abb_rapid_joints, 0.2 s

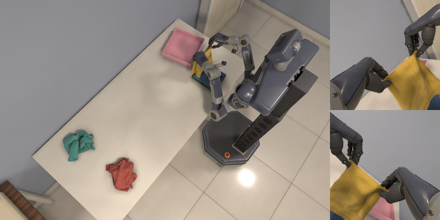R joints -57 27 54 126 6 -80 -21, 492 -76 282, 45 25 -86, 83 25 50, 3, tips 16 33 124, 22 51 126, 4 51 126, -13 47 122, -27 49 109. L joints 13 20 -27 126 16 -75 4, 489 65 284, 44 -27 -86, -81 30 -50, 3, tips 16 -34 125, 20 -52 126, 3 -52 126, -13 -47 121, -28 -49 109. Torso joints 601. Base. Camera 1 1023 1747, 25 -32 -91, -75 -66 2
T_ROB_R: MoveAbsJ [-57.2,27.0,54.2,126.3,5.6,-79.7,-21.4], vmax, fine, tool0;
T_ROB_R: g_MoveTo 2.6;
T_ROB_R: Set_thumb [16.5,33.3,124.4];
T_ROB_R: Set_index [22.5,51.1,126.0];
T_ROB_R: Set_middle [3.6,50.5,126.5];
T_ROB_R: Set_ring [-12.7,46.8,121.9];
T_ROB_R: Set_little [-27.2,49.0,109.3];
T_ROB_L: MoveAbsJ [13.3,19.8,-26.5,126.0,16.1,-75.3,4.0], vmax, fine, tool0;
T_ROB_L: g_MoveTo 3.4;
T_ROB_L: Set_thumb [15.6,-33.8,124.7];
T_ROB_L: Set_index [20.0,-52.3,126.1];
T_ROB_L: Set_middle [3.3,-52.0,126.5];
T_ROB_L: Set_ring [-12.7,-47.3,121.4];
T_ROB_L: Set_little [-28.1,-48.7,109.4];
Set_torso [600.9];
Set_base [0.0,0.0,0.0];

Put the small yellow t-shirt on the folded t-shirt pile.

T_ROB_R: MoveAbsJ [-58.3,21.3,56.6,125.3,12.0,-70.8,-22.8], vmax, fine, tool0;
T_ROB_R: g_MoveTo 0.0;
T_ROB_R: Set_thumb [17.1,52.6,117.7];
T_ROB_R: Set_index [19.6,38.8,120.8];
T_ROB_R: Set_middle [4.4,43.4,122.8];
T_ROB_R: Set_ring [-12.7,46.7,121.9];
T_ROB_L: MoveAbsJ [13.0,15.6,-27.5,125.2,13.0,-67.0,1.4], vmax, fine, tool0;
T_ROB_L: g_MoveTo 0.0;
T_ROB_L: Set_thumb [16.4,-52.6,117.4];
T_ROB_L: Set_index [19.5,-37.7,120.1];
T_ROB_L: Set_middle [4.2,-44.9,122.9];
T_ROB_L: Set_little [-28.0,-48.6,109.4];
Set_base [0.1,0.2,0.0];
